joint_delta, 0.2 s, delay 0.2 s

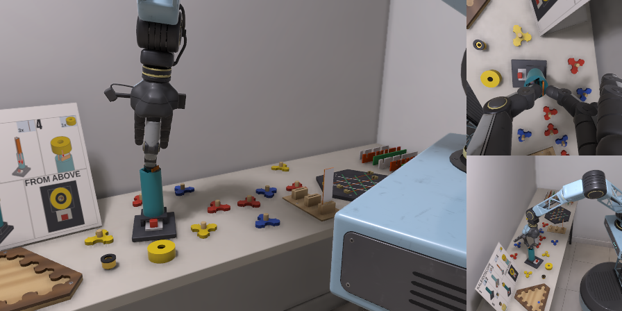R joints -33 43 -45 109 54 40 -6, 738 5 163, 17 5 -98, 77 -63 11, 5, tips 0 -16 176, 30 105 172, 0 12 177, -30 100 175. Torso joints 484. Camera 39 507 424, 64 -71 -30, -75 -66 -2

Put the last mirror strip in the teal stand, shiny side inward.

R498495496501495503503506t500497500i500512492m500504500r500517489
